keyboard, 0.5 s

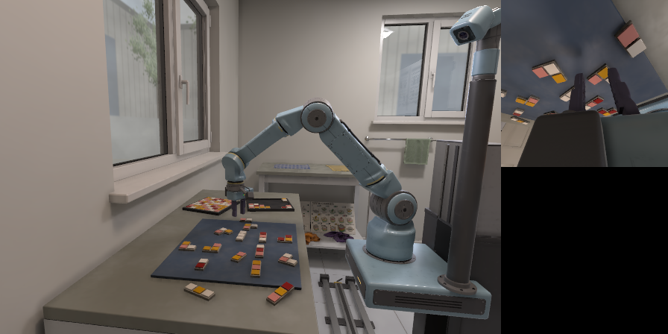R -52 321 997, 0 100 0, 68 0 73, 32. Base. Camera 386, 0 15 99, 100 -1 0

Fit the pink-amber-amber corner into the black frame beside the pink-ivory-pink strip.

> a43 s120 q20
